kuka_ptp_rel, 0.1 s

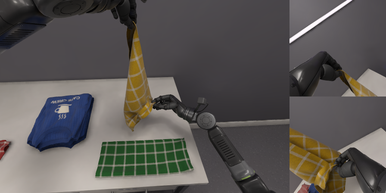R joints 11 27 -17 105 83 -36 34, 473 -70 1035, 3 99 -14, 100 -3 0, 0, tips 14 45 122, 22 55 125, 4 53 124, -13 50 122, -27 53 109. L joints 103 29 -63 115 49 -84 63, 472 11 1376, 54 -20 -82, -77 27 -58, 0, tips 14 -37 125, 20 -51 126, 4 -48 126, -12 -47 122, -27 -49 109. Torso joints 390. Base. Head -3 45. Camera 73 -5 1485, 71 -4 -70, -5 -100 0

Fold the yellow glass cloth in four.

R: SET_thumb({thumb_x -0.7, thumb_y -6.6, thumb_z 2.5})
R: SET_index({index_x 0.0, index_y 4.2, index_z 1.1})
R: SET_middle({middle_x -0.1, middle_y 2.8, middle_z 0.9})
R: SET_ring({ring_x 0.0, ring_y 3.0, ring_z 0.0})
R: SET_little({little_x 0.0, little_y 2.5, little_z 0.5})
